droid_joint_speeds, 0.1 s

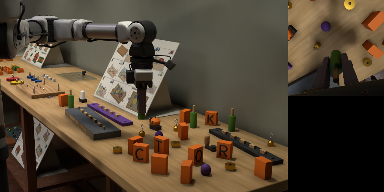R joints -104 88 90 124 91 92 137, 538 265 106, -1 0 -100, 38 -93 0, 21. Torso joints 653. Base. Camera 850 -920 434, -24 94 -23, 97 25 0

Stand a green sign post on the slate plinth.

[0.01, 0.13, -0.21, -0.02, -0.22, 0.11, 0.00, 1.00, 0.000, 0.000, 0.000, 0.00]
